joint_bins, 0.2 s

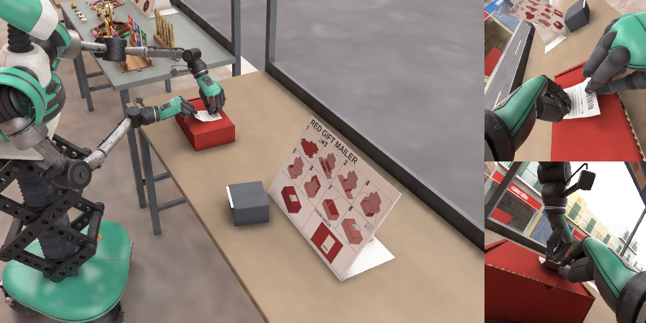R joints 28 1 -58 89 -63 -48 82, 550 138 107, 77 22 -60, 61 5 79, 0, tips 16 39 125, 16 53 126, 7 43 69, -10 41 61, -21 40 55. L joints 63 39 -52 77 77 -62 -29, 615 174 90, 3 1 -100, -61 79 -1, 0, tips 15 -43 122, 21 -53 124, 4 -55 124, -12 -59 122, -28 -61 109. Torso joints 242. Base. Camera 598 -1480 1111, 7 79 -61, 100 -9 0

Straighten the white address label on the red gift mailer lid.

127 129 128 131 129 128 127 8 127 121 128 127 134 128 128 128 129 128 128 130 128 128 129 128 128 128 128 128 128 128 0 128 129 128 128 127 128 128 128 128 128 128 128 128 128 128 128 128 128 128
